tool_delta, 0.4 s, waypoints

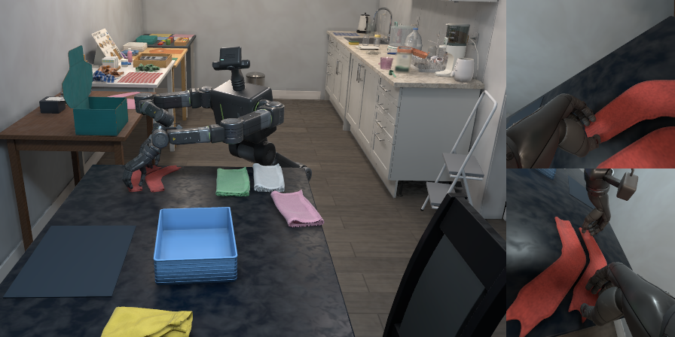R -438 849 2156, -1 100 -3, -49 -3 -87, 26, tips 15 26 125, 21 67 125, 4 67 125, -13 68 121, -28 69 110. L -471 849 1927, -1 100 -3, 94 2 33, 24, tips 15 -27 124, 21 -66 125, 4 -66 125, -12 -67 122, -28 -69 109. Base. Camera 1632, 1 37 93, 100 -2 0

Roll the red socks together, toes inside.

R500500504500500500500t500500500i500499500m500499500r500499500l500499500 L499502505t500499500i500501500m500501500r500501500l500501500 B500500500
